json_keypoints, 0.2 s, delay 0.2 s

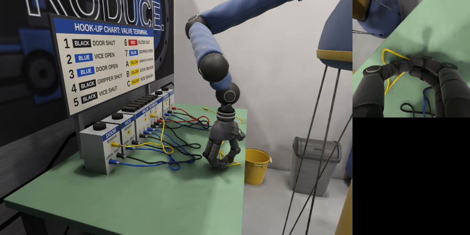R 487 -80 863, 1 0 -100, 90 43 0, 0, tips 0 -9 159, 15 5 160, -15 5 160. Base. Camera 673 595 1287, -3 -94 -33, -100 3 0
{"arm": {"points": [486.0, -79.8, 983.0, 477.6, -83.9, 863.0, 495.7, -75.4, 863.1], "thumb": [0.0, -9.2, 158.6], "index": [15.2, 5.1, 159.8], "middle": [-15.2, 5.0, 159.8]}, "base": [0.0, 0.0, 0.000]}

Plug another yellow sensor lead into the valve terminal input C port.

{"arm": {"points": [485.7, -80.2, 983.1, 477.4, -84.3, 863.0, 495.4, -75.7, 863.1], "thumb": [0.0, -4.5, 155.4], "index": [15.2, 1.6, 157.7], "middle": [-15.2, 1.3, 157.9]}}
